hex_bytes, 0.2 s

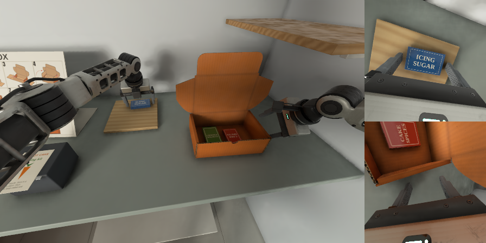R 303 341 383, -23 82 53, -8 -56 83, 70. L -198 363 573, -7 95 30, 98 0 22, 110. Base. Head 6 40. Camera 393, 0 64 77, 100 0 0

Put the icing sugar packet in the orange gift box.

8008008008008008005C87FF800804800800800423800800800800800
